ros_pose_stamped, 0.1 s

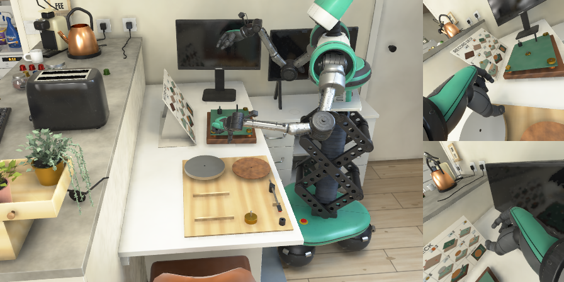R 604 -199 382, 59 50 -64, 65 -76 1, 20, tips 14 23 124, 15 71 126, 7 44 74, -10 40 66, -22 39 59. L 481 360 148, 10 -35 -93, -68 66 -32, 42, tips 15 -8 125, 15 -86 126, 6 -44 74, -10 -40 66, -21 -39 59. Base. Camera 184 1952 1034, 19 -85 -49, -98 -21 -2
right_pose: {position: {x: 0.6043, y: -0.1990, z: 0.3819}, orientation: {x: -0.848, y: -0.313, z: -0.402, w: 0.145}}
right_gripper: {position: 0.0195}
right_thumb: {thumb_x: 0.0145, thumb_y: 0.0227, thumb_z: 0.1244}
right_index: {index_x: 0.0148, index_y: 0.0706, index_z: 0.1256}
right_middle: {middle_x: 0.0066, middle_y: 0.0439, middle_z: 0.0739}
right_ring: {ring_x: -0.0098, ring_y: 0.0402, ring_z: 0.0660}
right_little: {little_x: -0.0217, little_y: 0.0393, little_z: 0.0592}
left_pose: {position: {x: 0.4815, y: 0.3595, z: 0.1477}, orientation: {x: 0.370, y: -0.911, z: 0.182, w: 0.018}}
left_gripper: {position: 0.0420}
left_thumb: {thumb_x: 0.0151, thumb_y: -0.0076, thumb_z: 0.1246}
left_index: {index_x: 0.0155, index_y: -0.0856, index_z: 0.1257}
left_middle: {middle_x: 0.0063, middle_y: -0.0437, middle_z: 0.0743}
left_ring: {ring_x: -0.0098, ring_y: -0.0402, ring_z: 0.0660}
left_little: {little_x: -0.0214, little_y: -0.0392, little_z: 0.0595}
base: {forward: 0.0000, left: 0.0000, turn_left: 0.000}

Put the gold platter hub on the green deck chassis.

right_pose: {position: {x: 0.6044, y: -0.1990, z: 0.3817}, orientation: {x: -0.849, y: -0.313, z: -0.401, w: 0.144}}
right_gripper: {position: 0.0198}
right_thumb: {thumb_x: 0.0146, thumb_y: 0.0228, thumb_z: 0.1244}
right_index: {index_x: 0.0147, index_y: 0.0703, index_z: 0.1255}
right_middle: {middle_x: 0.0066, middle_y: 0.0440, middle_z: 0.0741}
right_ring: {ring_x: -0.0099, ring_y: 0.0403, ring_z: 0.0653}
right_little: {little_x: -0.0213, little_y: 0.0393, little_z: 0.0586}
left_pose: {position: {x: 0.4653, y: 0.3923, z: 0.1487}, orientation: {x: 0.437, y: -0.874, z: 0.211, w: 0.024}}
left_gripper: {position: 0.0423}
left_thumb: {thumb_x: 0.0152, thumb_y: -0.0074, thumb_z: 0.1246}
left_index: {index_x: 0.0153, index_y: -0.0856, index_z: 0.1256}
left_middle: {middle_x: 0.0064, middle_y: -0.0437, middle_z: 0.0748}
left_ring: {ring_x: -0.0098, ring_y: -0.0404, ring_z: 0.0667}
left_little: {little_x: -0.0211, little_y: -0.0393, little_z: 0.0601}
base: {forward: 0.0001, left: 0.0001, turn_left: 0.000}
